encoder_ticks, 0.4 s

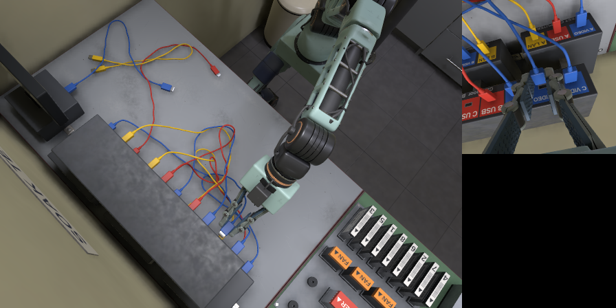R joints -32 31 -15 66 -6 51 23, 709 223 996, 57 0 -82, 0 100 0, 19. Torso joints 163. Base. Camera 851 229 1786, -31 -15 -94, -69 71 12
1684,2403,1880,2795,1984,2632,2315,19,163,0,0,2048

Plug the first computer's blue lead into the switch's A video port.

1703,2436,1887,2742,1997,2651,2301,0,163,0,0,2048
